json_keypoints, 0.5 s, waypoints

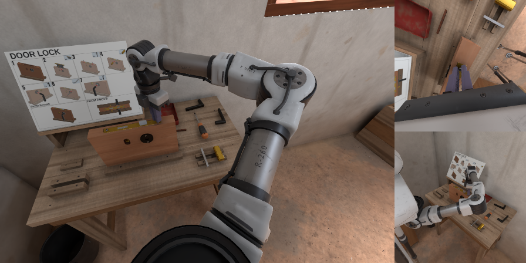R 728 99 217, 1 0 -100, -69 -73 0, 7. Base. Camera 250 -7 639, 68 -6 -73, -9 -100 0
{"arm": {"points": [727.1, 98.5, 337.3, 737.3, 108.5, 217.3, 718.4, 88.5, 217.2]}, "base": [0.0, 0.0, 0.000]}

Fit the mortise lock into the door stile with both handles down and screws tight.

{"arm": {"points": [726.8, 97.0, 337.1, 737.5, 95.0, 217.1, 718.2, 100.1, 217.0]}, "base": [-0.1, -0.2, 0.000]}
